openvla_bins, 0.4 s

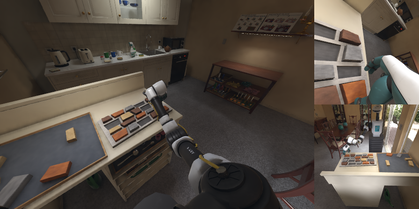R 34 -11 831, 18 77 61, -6 -61 79, 68, tips 15 5 125, 23 88 125, 6 88 126, -10 40 66, -22 39 60. Base. Head -38 36. Camera 1463, 2 -79 -61

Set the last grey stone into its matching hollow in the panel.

128 128 128 128 128 128 183 128 128 128 128 128 128 128 128 128 128 128 128 128 128 128 124 121 139 128 128
